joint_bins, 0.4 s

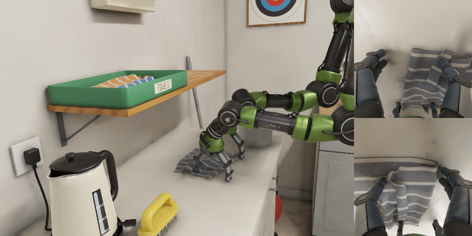R joints -39 10 87 -25 -66 -139, 497 59 17, -1 0 -100, -100 -2 1, 109, tips 0 -63 146, 12 63 147, -12 63 147. L joints 6 -6 105 9 -60 166, 492 251 18, 0 1 -100, 99 -11 0, 109, tips 0 63 146, 12 -63 146, -12 -63 146. Torso joints 760. Base. Camera 162 1137 482, 44 -86 -26, -89 -45 -5

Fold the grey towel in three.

130 131 124 129 130 127 223 128 128 128 128 128 128 128 128 128 127 131 125 128 128 129 213 128 128 128 128 128 128 128 128 128 128 128 128 128
